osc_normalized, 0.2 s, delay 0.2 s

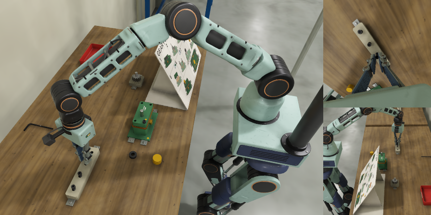R 582 278 67, 1 1 -100, 94 -33 0, 12. Base. Camera 254 703 822, 12 -68 -72, -98 -21 3

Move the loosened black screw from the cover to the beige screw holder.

[0.001, 0.001, -0.033, 0.000, 0.000, 0.000, 1.00, 0.000, 0.000, 0.000]
